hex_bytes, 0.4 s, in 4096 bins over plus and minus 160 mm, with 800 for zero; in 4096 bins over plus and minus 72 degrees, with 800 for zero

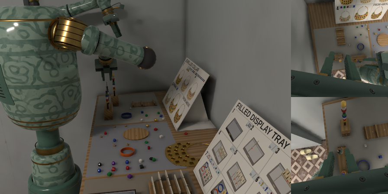R -221 388 1475, -8 87 49, 99 0 16, 26. L -160 183 1644, 38 92 -10, -24 0 -97, 26. Base. Camera 591, -1 32 95, 100 4 0

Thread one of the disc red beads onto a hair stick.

4FC9AF5547CB7E985BC32800800800800800800C28800800800
